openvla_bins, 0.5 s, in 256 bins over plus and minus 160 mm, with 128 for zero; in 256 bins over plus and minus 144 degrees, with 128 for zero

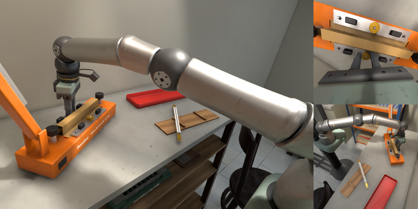R -313 24 715, -14 88 45, 9 47 -88, 28. Base. Camera 465, 13 -88 -45

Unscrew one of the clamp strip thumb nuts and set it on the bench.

128 128 128 133 95 111 0 128 128 128
